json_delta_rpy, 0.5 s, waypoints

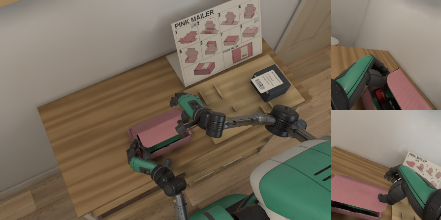R 497 95 1007, 25 22 -94, 97 -14 22, 53, tips 15 13 124, 21 81 126, 4 81 126, -13 82 122, -28 83 110. L 485 260 930, 89 -29 -35, -31 -95 -1, 0, tips 16 -39 124, 21 -52 126, 4 -52 125, -12 -56 120, -27 -49 110. Base. Camera 90 361 2004, 39 -21 -90, -45 -89 1

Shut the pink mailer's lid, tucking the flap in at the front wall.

{"right": {"position": {"x": -15.4, "y": 63.9, "z": -20.4}, "rotation": {"roll": -13.4, "pitch": 8.0, "yaw": 11.4}, "thumb": {"thumb_x": 0.2, "thumb_y": -0.1, "thumb_z": 0.0}, "index": {"index_x": -0.3, "index_y": -0.3, "index_z": 0.2}, "middle": {"middle_x": 0.0, "middle_y": 0.2, "middle_z": 0.0}, "ring": {"ring_x": 0.1, "ring_y": 0.9, "ring_z": -0.1}, "little": {"little_x": 0.1, "little_y": 0.0, "little_z": 0.0}}, "left": {"position": {"x": 0.3, "y": 0.1, "z": -1.3}, "rotation": {"roll": 0.0, "pitch": 0.1, "yaw": -0.1}, "thumb": {"thumb_x": -2.0, "thumb_y": -19.0, "thumb_z": -8.0}, "index": {"index_x": -1.3, "index_y": 15.5, "index_z": -6.6}, "middle": {"middle_x": 0.0, "middle_y": 2.0, "middle_z": -1.0}, "ring": {"ring_x": 0.0, "ring_y": 0.2, "ring_z": -0.1}, "little": {"little_x": 0.1, "little_y": -0.5, "little_z": 0.0}}, "base": {"forward": 0.0, "left": -0.1, "turn_left": 0.0}}
